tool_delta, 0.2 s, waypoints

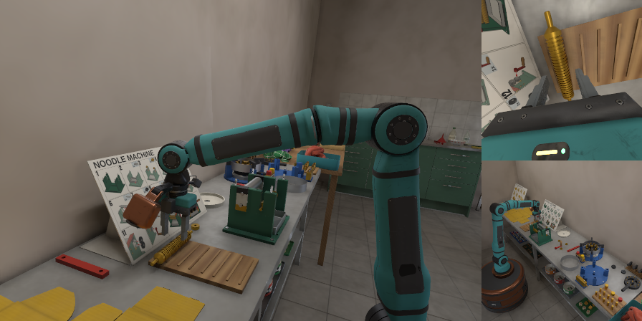R -159 386 731, 0 100 0, 94 0 -34, 52. Base. Camera 455, 2 21 98, 100 -8 0

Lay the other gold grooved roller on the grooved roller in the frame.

R500500531 B500500500
